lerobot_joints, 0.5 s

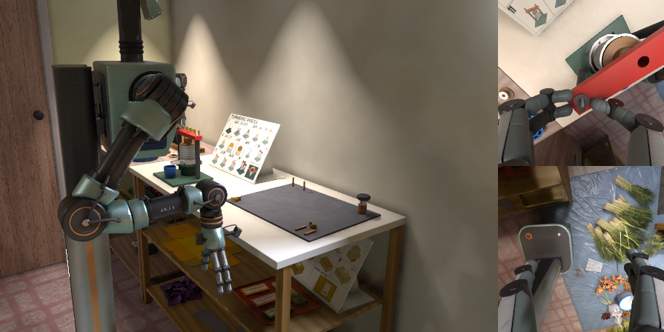R joints -45 6 140 1 -96 94, 185 -260 825, 0 -6 -100, 1 -100 6, 126, tips 0 -75 146, 12 74 147, -12 74 147. L joints 48 63 37 38 -102 13, 399 767 1040, 0 0 -100, -50 -87 0, 23, tips 0 22 130, 12 -19 130, -12 -19 131. Torso joints 757. Base. Camera -176 -1237 1426, 41 87 -27, 90 -43 1
{"right_j1.pos": -44.6, "right_j2.pos": 5.9, "right_j3.pos": 140.3, "right_j4.pos": 0.8, "right_j5.pos": -95.6, "right_j6.pos": 93.7, "right_grip.pos": 100, "right_thumb_x.pos": 0.0, "right_thumb_y.pos": -74.9, "right_thumb_z.pos": 145.6, "right_index_x.pos": 11.5, "right_index_y.pos": 73.7, "right_index_z.pos": 146.7, "right_middle_x.pos": -11.5, "right_middle_y.pos": 73.7, "right_middle_z.pos": 146.7, "left_j1.pos": 48.1, "left_j2.pos": 63.4, "left_j3.pos": 37.1, "left_j4.pos": 37.8, "left_j5.pos": -102.2, "left_j6.pos": 13.2, "left_grip.pos": 18, "left_thumb_x.pos": 0.0, "left_thumb_y.pos": 21.6, "left_thumb_z.pos": 129.9, "left_index_x.pos": 11.5, "left_index_y.pos": -18.9, "left_index_z.pos": 130.1, "left_middle_x.pos": -11.5, "left_middle_y.pos": -18.5, "left_middle_z.pos": 130.9, "t1.pos": 756.7, "forward.pos": 0.0, "left.pos": 0.0, "turn_left.pos": 0.0}

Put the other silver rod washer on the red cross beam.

{"right_j1.pos": -44.6, "right_j2.pos": 6.0, "right_j3.pos": 140.3, "right_j4.pos": 0.8, "right_j5.pos": -95.5, "right_j6.pos": 93.7, "right_grip.pos": 100, "right_thumb_x.pos": 0.0, "right_thumb_y.pos": -74.9, "right_thumb_z.pos": 145.6, "right_index_x.pos": 11.5, "right_index_y.pos": 73.6, "right_index_z.pos": 146.8, "right_middle_x.pos": -11.5, "right_middle_y.pos": 73.6, "right_middle_z.pos": 146.8, "left_j1.pos": 49.8, "left_j2.pos": 63.8, "left_j3.pos": 37.8, "left_j4.pos": 36.7, "left_j5.pos": -104.1, "left_j6.pos": 13.1, "left_grip.pos": 19, "left_thumb_x.pos": 0.0, "left_thumb_y.pos": 21.1, "left_thumb_z.pos": 129.9, "left_index_x.pos": 11.5, "left_index_y.pos": -20.2, "left_index_z.pos": 130.1, "left_middle_x.pos": -11.5, "left_middle_y.pos": -20.5, "left_middle_z.pos": 130.9, "t1.pos": 756.8, "forward.pos": 0.0, "left.pos": -0.2, "turn_left.pos": 0.0}
